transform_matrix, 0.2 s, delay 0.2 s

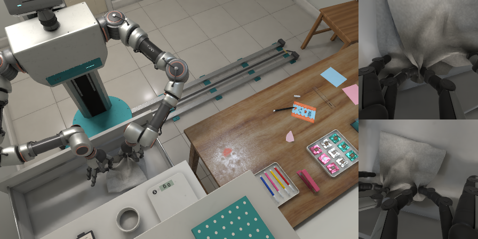R 541 -65 670, 24 19 -95, 23 -97 -13, 0, tips 0 -10 145, 23 100 132, 0 7 145, -23 99 132. L 513 46 636, -5 -28 -96, -15 -95 29, 1, tips 0 11 145, 23 -64 146, 0 -7 144, -23 -62 147. Base. Camera 1050 36 1857, -42 25 -87, 50 87 1
right matrix: 0.944 0.227 0.240 0.541 0.184 -0.965 0.186 -0.065 0.273 -0.132 -0.953 0.670; gripper: 0.000; thumb: 0.000 -0.010 0.145; index: 0.023 0.100 0.132; middle: 0.000 0.007 0.145; ring: -0.023 0.099 0.132
left matrix: 0.988 -0.146 -0.050 0.513 -0.155 -0.947 -0.281 0.046 -0.006 0.286 -0.958 0.636; gripper: 0.001; thumb: 0.000 0.011 0.145; index: 0.023 -0.064 0.146; middle: 0.000 -0.007 0.144; ring: -0.023 -0.062 0.147
base: 0.000 0.000 0.000

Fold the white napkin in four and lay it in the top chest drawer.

right matrix: 0.944 0.227 0.239 0.540 0.185 -0.965 0.185 -0.065 0.273 -0.131 -0.953 0.670; thumb: 0.000 -0.008 0.144; index: 0.023 0.102 0.129; middle: 0.000 0.001 0.142
left matrix: 0.986 -0.161 -0.052 0.512 -0.169 -0.943 -0.286 0.047 -0.002 0.291 -0.957 0.634; gripper: 0.000; thumb: 0.000 0.007 0.144; middle: 0.000 -0.001 0.141; ring: -0.023 -0.064 0.146
